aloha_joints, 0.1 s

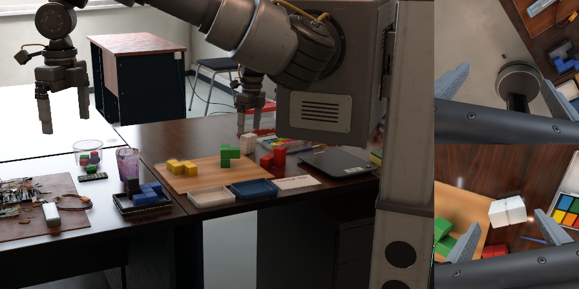R joints 96 68 -121 104 -61 -3 137, 438 -481 89, 5 5 -100, -21 -97 -6, 83. L joints 121 29 -123 94 -71 26 152, 561 273 303, 0 0 -100, 0 -100 0, 110. Torso joints 736. Base. Camera -187 1158 621, 39 -86 -32, -91 -41 -1
[2.115, 0.506, -2.145, 1.643, -1.247, 0.448, 2.644, 1.00, 1.678, 1.180, -2.108, 1.813, -1.067, -0.044, 2.393, 0.75, 0.736, 0.000, 0.000, 0.000]

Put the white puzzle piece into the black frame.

[2.113, 0.506, -2.147, 1.639, -1.246, 0.449, 2.639, 1.00, 1.628, 1.192, -2.104, 1.797, -0.993, -0.058, 2.367, 0.75, 0.736, 0.000, 0.000, 0.000]
